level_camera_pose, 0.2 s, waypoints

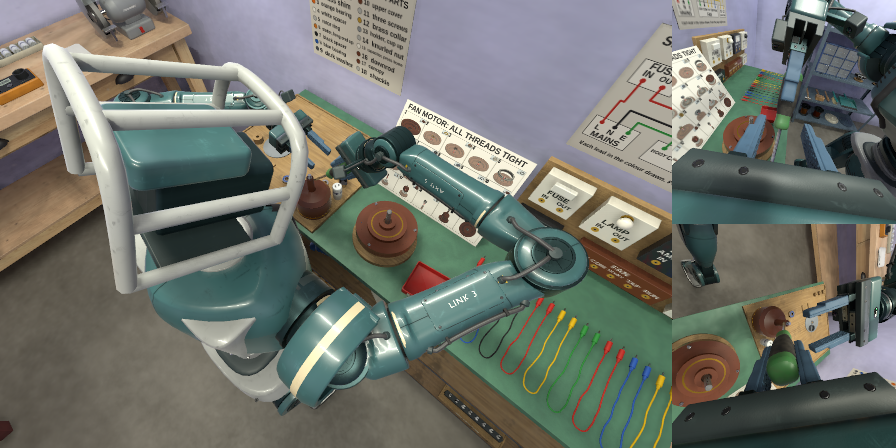R -6 588 510, -48 77 42, -57 -64 52, 29. L -62 594 558, 72 31 -63, -66 0 -75, 50. Base. Camera 928, -3 85 52, 100 3 0
R498647378452577542443436552029 L484649390572531437434500425050 B500500500

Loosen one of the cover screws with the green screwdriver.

R499648378458578547449437559000 L480647393571531436433499426050
